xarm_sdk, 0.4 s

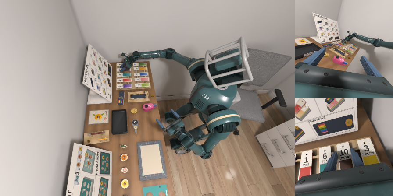R 645 -493 30, 68 0 -73, 1 -100 1, 41. L 361 104 186, 46 -89 -7, -88 -46 9, 110. Base. Camera 585 491 1004, -13 -54 -83, -99 12 7
right.set_servo_cartesian([644.7, -492.7, 29.8, 179.5, -43.0, 0.7])
right.set_gripper_position(315)
left.set_servo_cartesian([360.6, 103.6, 186.1, 127.1, -83.3, -9.7])
left.set_gripper_position(850)
base.move(0.0, 0.0, 0.0)

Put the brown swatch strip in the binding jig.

right.set_servo_cartesian([635.3, -471.5, 76.0, 179.5, -43.1, 0.7])
right.set_gripper_position(246)
base.move(-0.2, -0.1, 0.0)
